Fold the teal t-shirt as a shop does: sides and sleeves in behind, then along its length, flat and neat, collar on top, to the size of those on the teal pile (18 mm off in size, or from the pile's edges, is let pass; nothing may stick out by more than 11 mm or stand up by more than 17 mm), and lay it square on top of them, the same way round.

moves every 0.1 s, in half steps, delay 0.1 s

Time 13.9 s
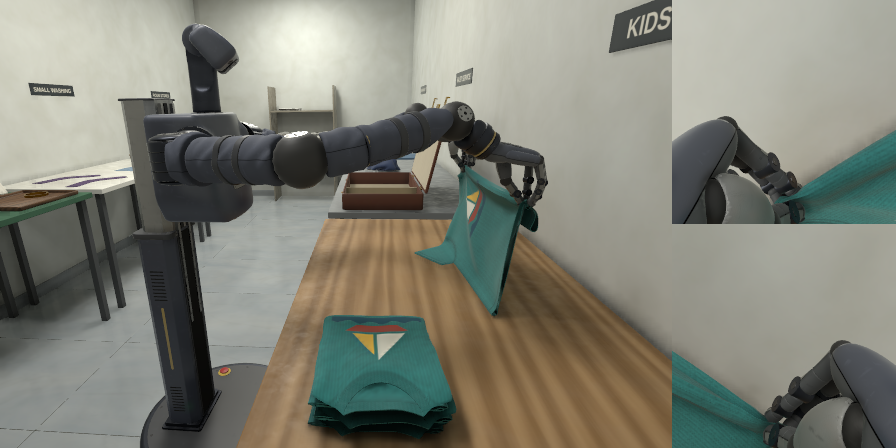C517 R600544440532595498595468496000t516538625i521551626m502551626r488547622l472549609e488520412 L604544544532595499405532505000t515463625i522449626m505448626r488453622l472451609e507543586

R514440503501502490500 L521440504499502491500
R514442503501502490500 L521440504501502490500
R514442503499502491500 L520444502501502490500
R513446502499502491500e508472516 L518444503498502489500
R513448502499502491500 L518446503499502491500
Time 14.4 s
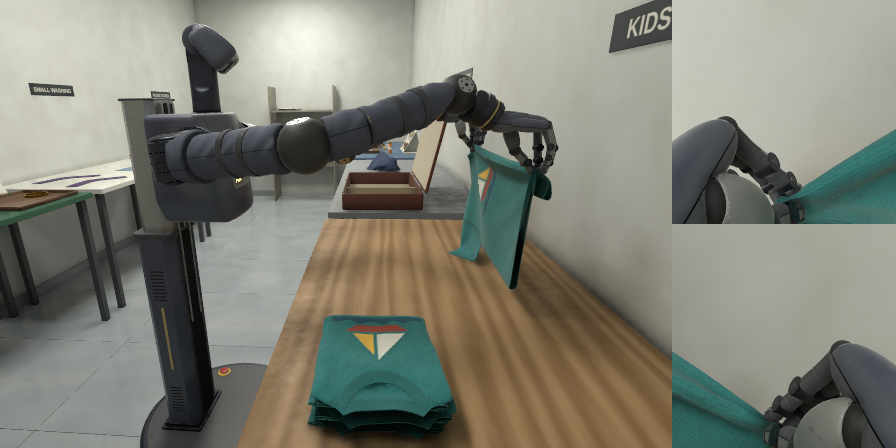C517 R604528441540592498591460494000t516538625i521551626m502550626r488547622l472549609e490514416 L610528545540592498409540506000t515463625i522449626m505448626r488453622l472451609e509534582

R513450502499502491500 L518450503499502491500
R513452502499502491500 L519454500499502491500
R513456502498502492500 L517456501499500491500
R510460501499502494500 L515458502499500494500
R508464502499500494500 L514464501499502494500
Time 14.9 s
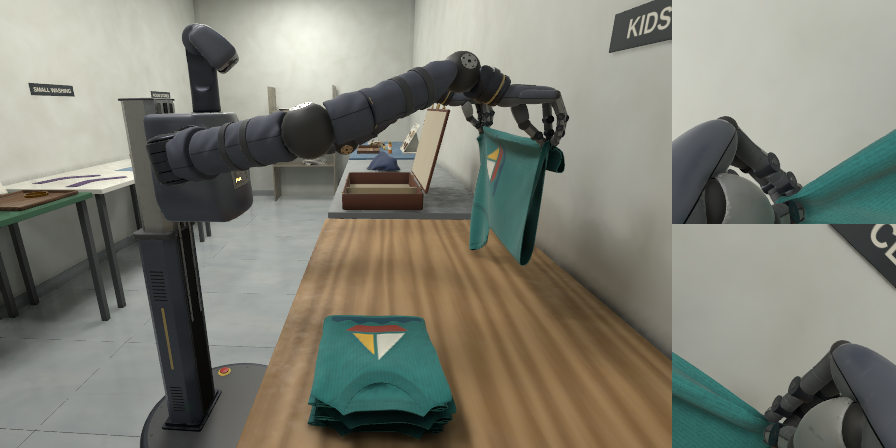C517 R607515442547588496588453493000t516538625i521552626m502550626r488547622l472549609e491509421 L615515545547588496412547507000t515463625i522449626m505448626r488453622l472451609e510526579

R509468499500500496500 L512468500
R507472500500502496500 L510472501501500495500
R504484500 L504484500
R502496499501500497500
R500500500 L500500500
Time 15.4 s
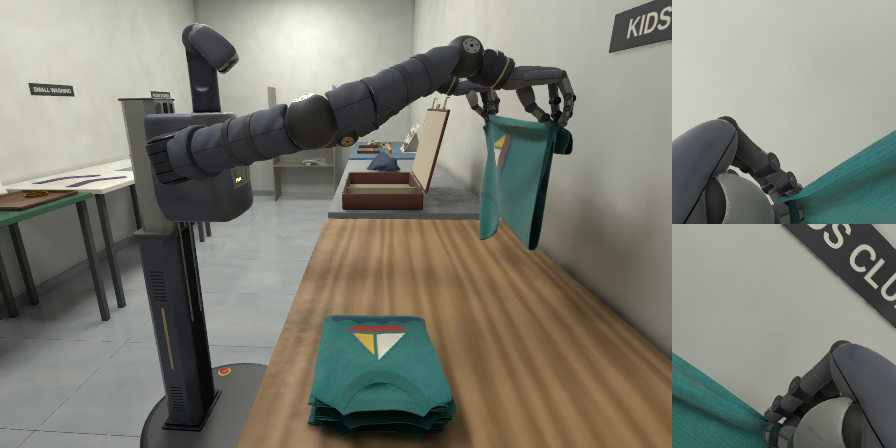C517 R609508442549587495586450492000t516538625i521552626m502550626r488547622l472549609e492507424 L618509545550587496414550508000t515463625i522449626m505447626r488453622l472451609e511521576

R499500498500500500500
hold
hold
hold
hold
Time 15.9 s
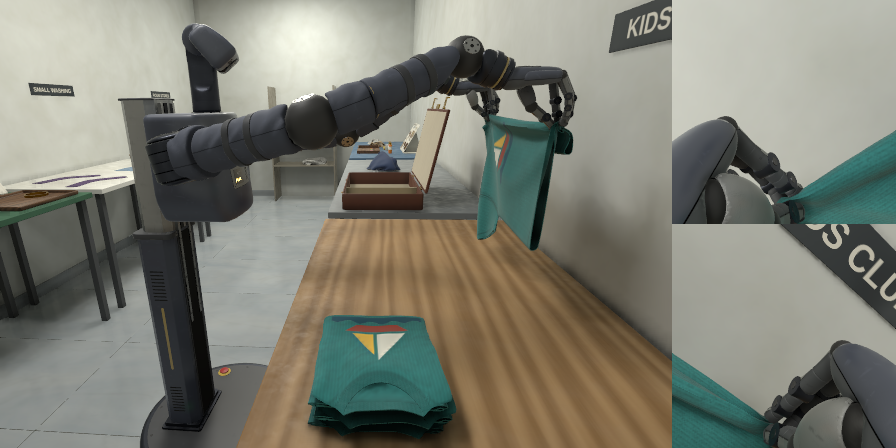C517 R609508442550587496586450492000t516538625i521552626m502550626r488547622l472549609e492507424 L618509545550587496414550508000t515463625i522449626m505447626r488453622l472451609e511521576

hold
hold
hold
hold
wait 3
R489502502 L489500502
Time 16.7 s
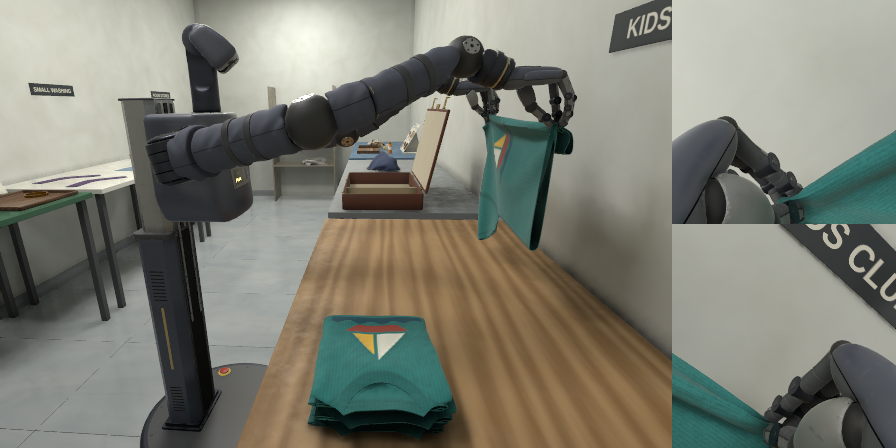C517 R609508442550587495586450493000t516538625i521552626m502550626r488547622l472549609e492507424 L618509545550587496414550508000t515463625i522449626m505447626r488453622l472451609e511521576

R478504502 L479502504
R471504502 L472504503
R469504503e484500465 L469506503
R469506503 L466508502
R466508502 L467510504
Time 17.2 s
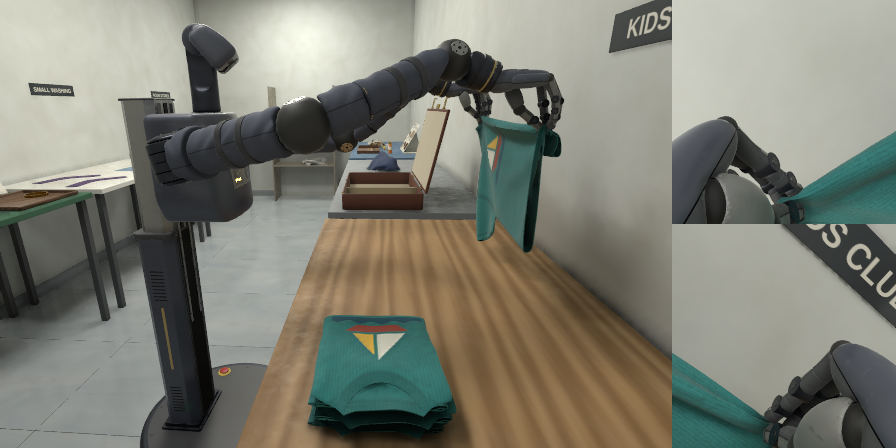C517 R602510442550586495586450493000t516538625i521552626m502550626r488547622l472549609e488508415 L611510546550587496414550508000t515463625i522449626m505447626r488453622l472451609e510528582

R464510503 L464508503e494518529
R462510502 L463510504
R460512503 L460512503
R460514503 L460514503
R458516504 L458516504
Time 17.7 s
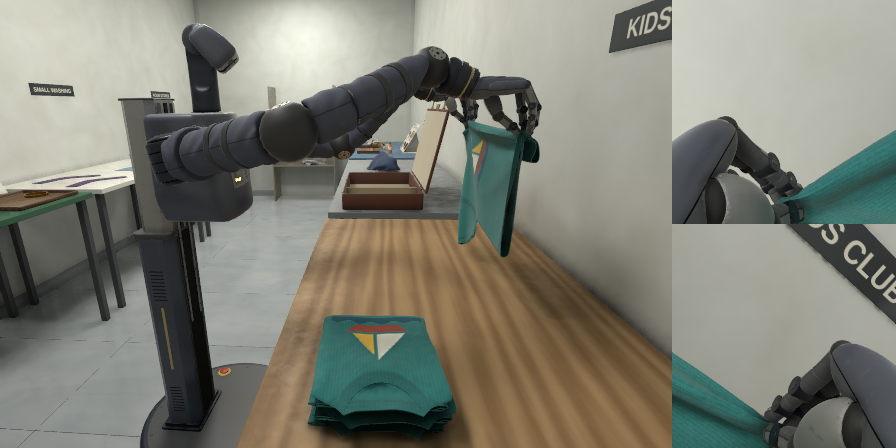C517 R592513443550586495586450492000t516538625i521552626m502550626r488547622l472549609e482511406 L601513547550586496414550507000t515463625i522449626m505447626r488453622l472451609e507535590

R455516504 L455518504
R454518502 L455520504
R455520504e475508471 L455520504
R454524505e472506470 L454522505
R452526506 L452526506
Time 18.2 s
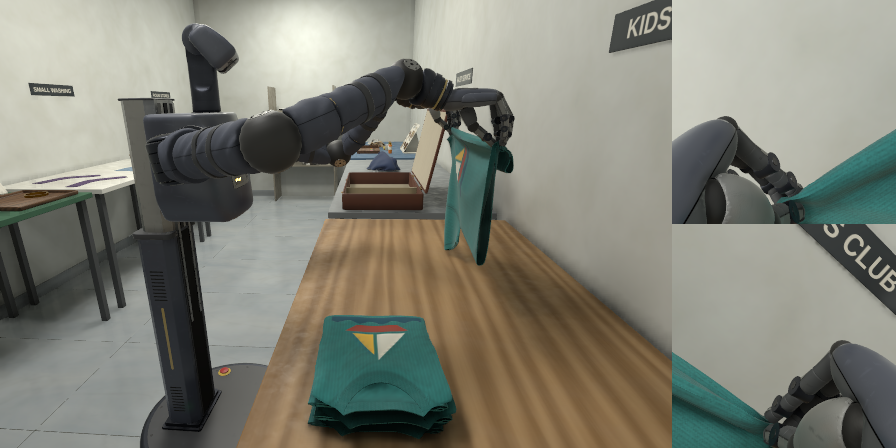C517 R582518444550586495586450492000t516538625i521552626m502550626r488547622l472549609e477513399 L590518548550586496414550507000t515463625i522449626m505447626r488453622l472451609e505541596

R451528504 L452528506
R453528503 L451528504
R453530503 L453530503
R453532503 L454532505
R451534504 L453532503e476522531
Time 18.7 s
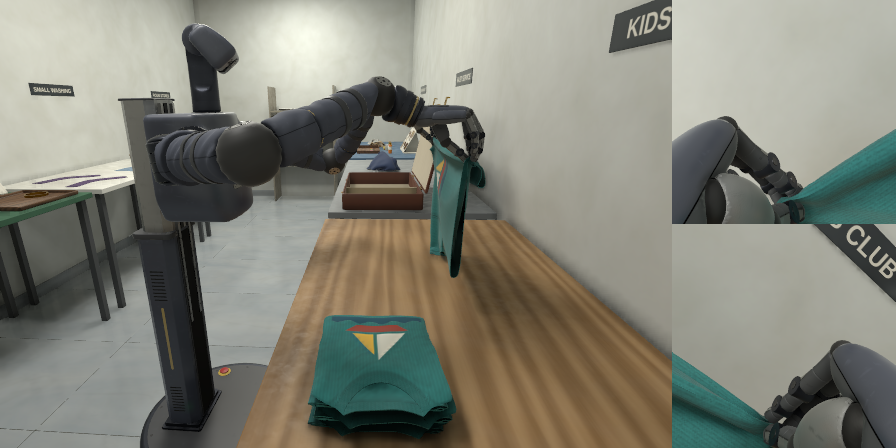C517 R568527445550586496586450492000t516538625i521552626m502550626r488547622l472549609e469518391 L576527549550586496414550508000t515463625i522449626m505447626r488453622l472451609e498551604

R451534504 L451534504
R453536503e474510481 L451536504
R453538503e475510482 L452538506
R454540505e475512482 L454540505
R454540505 L454542505
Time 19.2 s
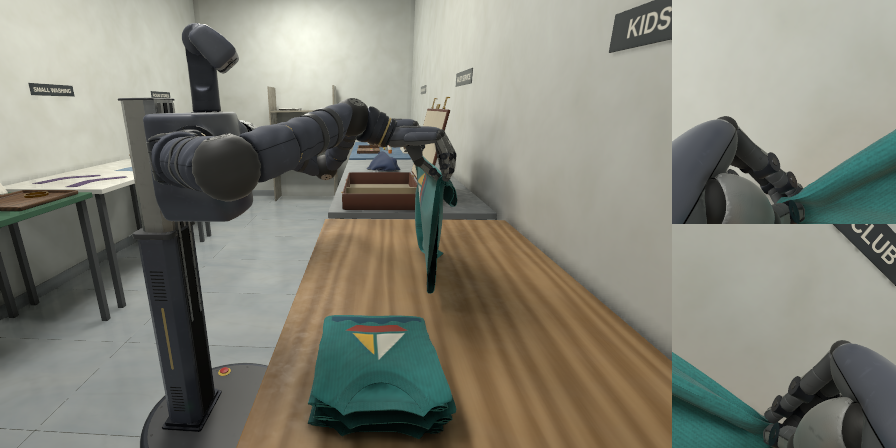C517 R555537447550586496586450492000t516538625i521552626m502550626r488547622l472549609e462521385 L563537550550586496414550507000t515463625i522449626m505447626r488453622l472451609e490557612

R453542503 L454542505
R454544505 L455542504
R455546504 L455544504
R457544503 L458546504
R460544503 L458546504
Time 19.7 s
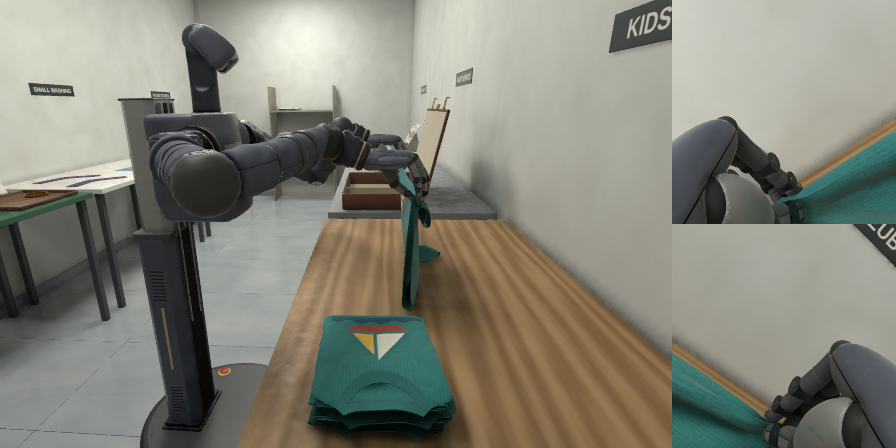C517 R544548447550586496586450493000t516538625i521552626m502550626r488547622l472549609e457526382 L553547551550586496414550508000t515463625i522449626m505447626r488453622l472451609e483562617

R460546503 L460544503
R460546503 L462546502
R462546502e481510493 L463548504
R464548503 L463548504
R464548503 L464546503
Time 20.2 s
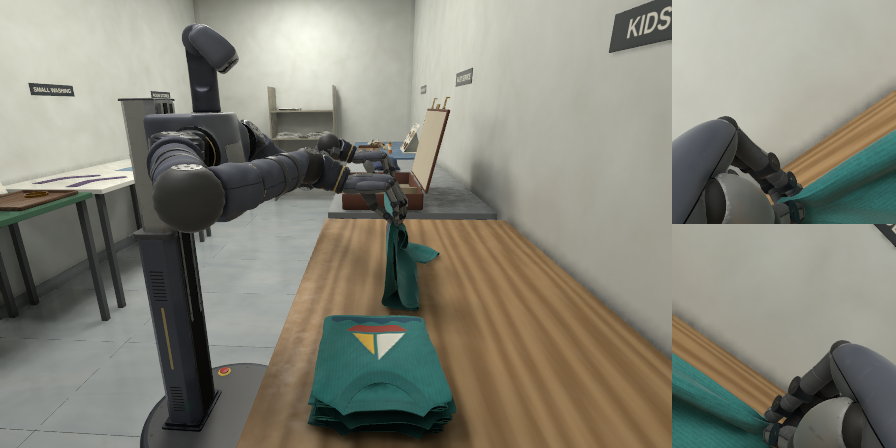C517 R532561448550586496586450492000t516538625i521552626m502550626r488547622l472549609e450531379 L541561552550586496414550508000t515463625i522449626m505447626r488453622l472451609e470569624

R464548503500500500500 L466548502
R467548504 L466548502
R469548503499500498500 L469548503499500498500e457504521
R471546502 L470546504
R471546502 L472546503
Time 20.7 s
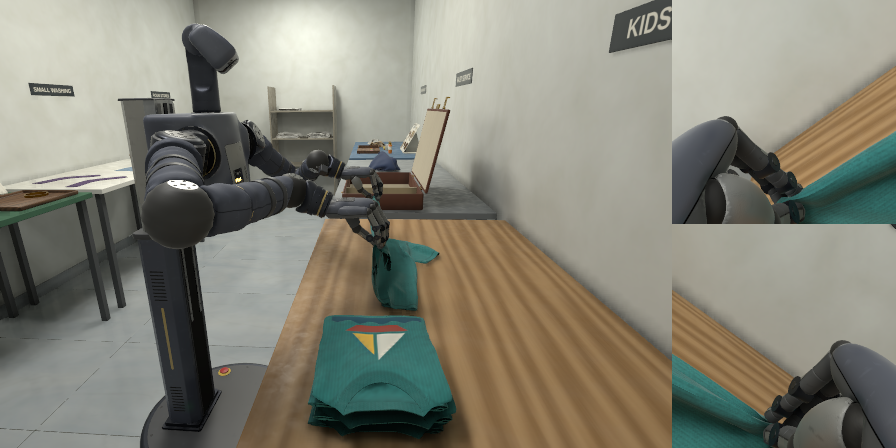C517 R524573449551586495586449493000t516538625i521552626m502550626r488547622l472549609e447536379 L533573553551586496414551507000t515463625i522449626m505447626r488453622l472451609e461571628

R473546502 L473544502
R475546501 L475544501
R476544503501500497500 L476546503501500497500
R478544502 L478544502
R480542503e498512501 L480542503
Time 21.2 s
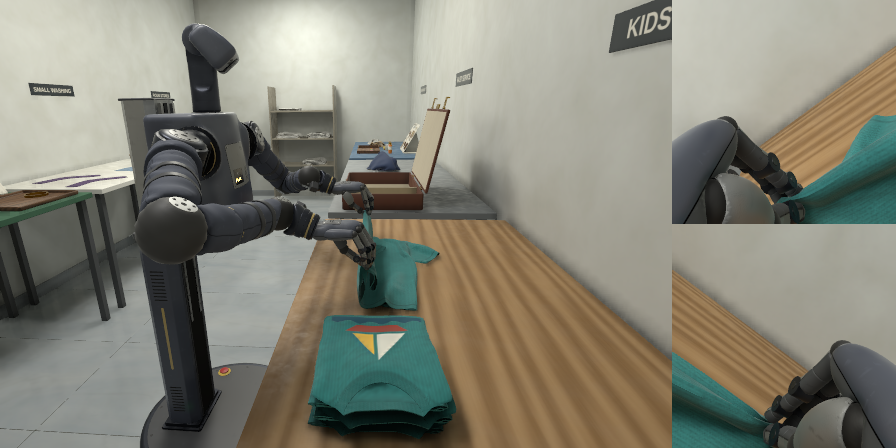C517 R517586450552585495585448492000t516538625i521552626m502550626r488547622l472549609e443543378 L526586553552585495415552507000t515463625i522449626m505447626r488453622l472451609e449574631

R482540501 L480542503
R482538501499500498500 L482540501
R479538501 L482536501499500498500
R479536501 L480534503
R481532500 L480532503
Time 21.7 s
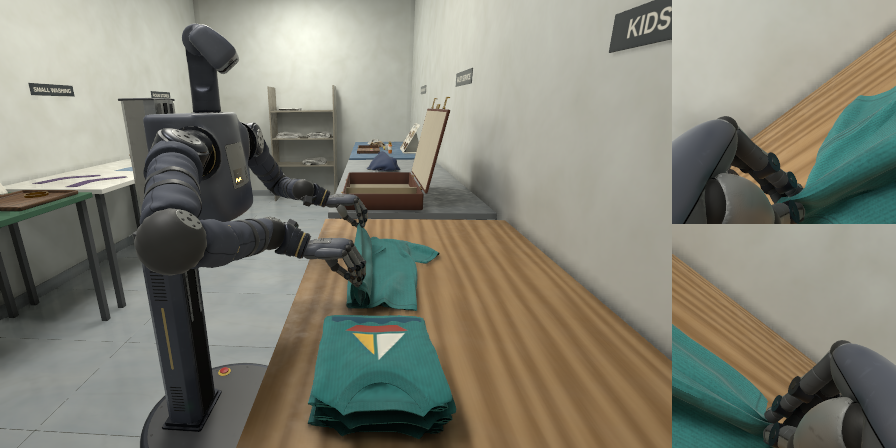C517 R512595450553585495585447493000t516538625i521552626m502550626r488547622l472549609e443546379 L521595554552585495415553507000t515463625i522449626m505447626r488453622l472451609e443575632

R482528501 L482530501e484498505
R482526501 L482528501
R482526501 L482524501
R482522501 L482522501
R482518501 L484518500
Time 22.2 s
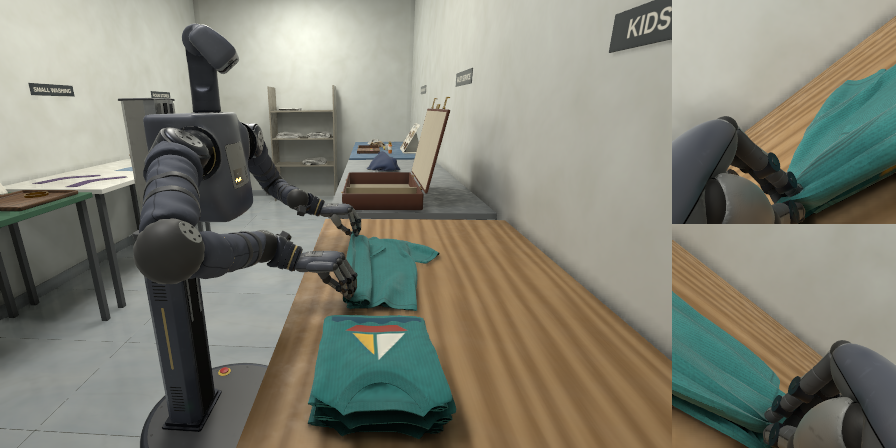C517 R508603450553585495585447493000t516538625i521552626m502550626r488547622l472549609e441550380 L516603554553585495415553507000t515463625i522449626m505447626r488453622l472451609e438575633

R491510501 L489512502
hold
R500500500
R500500500
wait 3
R509490499501500502500 L509490499501500502500
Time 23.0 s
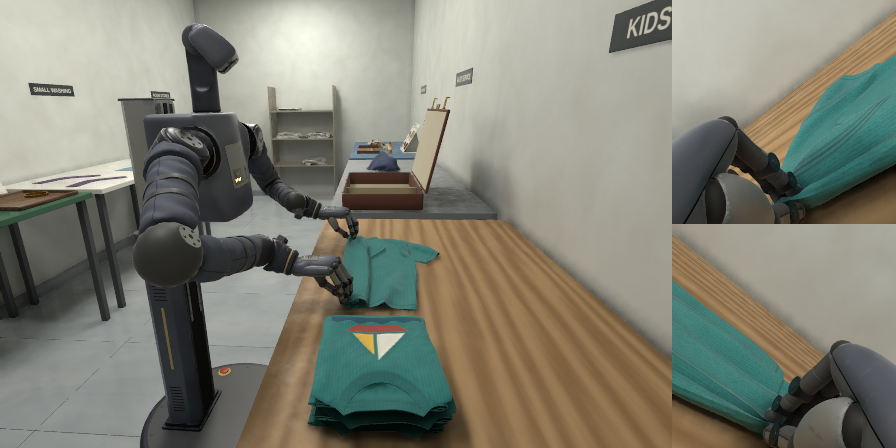C517 R506605451553585495585447493000t516538625i521552626m502550626r488547622l472549609e441551380 L515605554552585495415553507000t515463625i522449626m505447626r488453622l472451609e436575633

R515480498500500504500 L515480498502500503500
R520474497500500504500 L521472499500500504500
R522470498500500504500 L522470498500500504500
R525468499500500504500 L524466497500500504500
R527464498500500504500e512476497 L526464496500500504500
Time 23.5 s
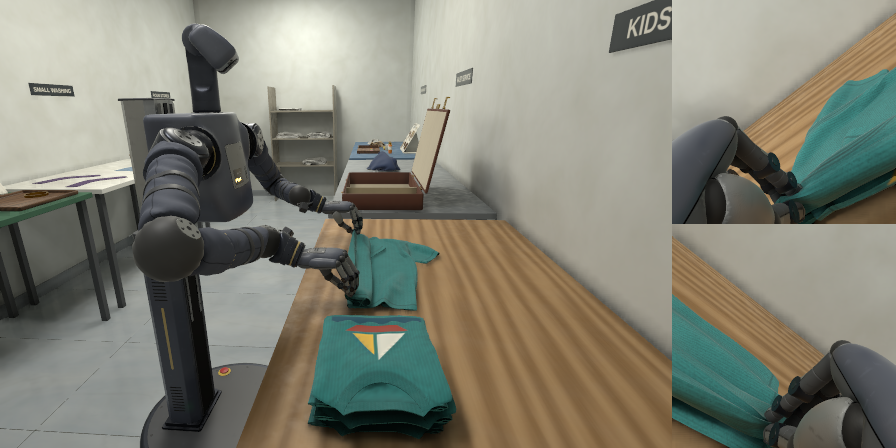C517 R510599450550587496586450492000t516538625i521552626m502550626r488547622l472549609e442547379 L519599554550587496414550507000t515463625i522449626m505447626r488453622l472451609e442575632

R527462498501500506500e513474499 L528462500500500504500
R528458497501500506500e511474498 L529460498501500506500
R531456497500500504500e513474499 L531456497501500506500
R533454496500500504500 L533454496500500504500
R533452496 L534452498499500503500
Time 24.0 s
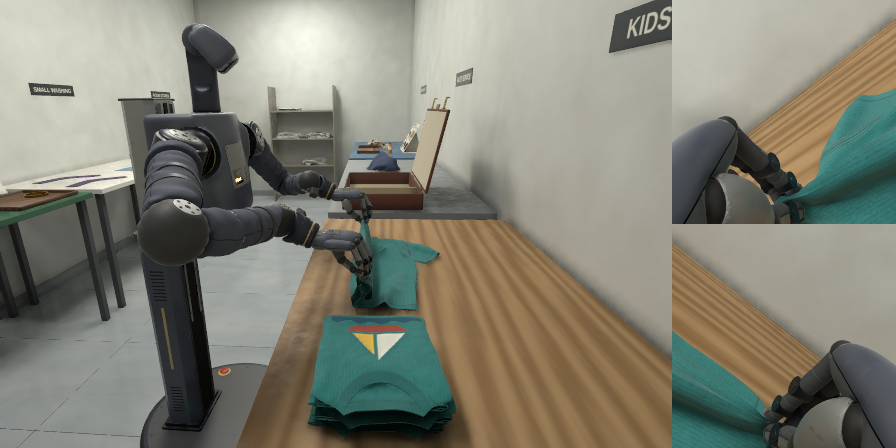C517 R517589450546589496589454492000t516538625i521552626m502550626r488547622l472549609e445542379 L526589553545589496411546508000t515463625i522449626m505447626r488453622l472451609e451574630

R533450496499500503500 L534450498499500503500e546484491
R534446498 L534446498e548484490
R536444497 L534444498
R536440497 L536442497
R536438497 L536436497
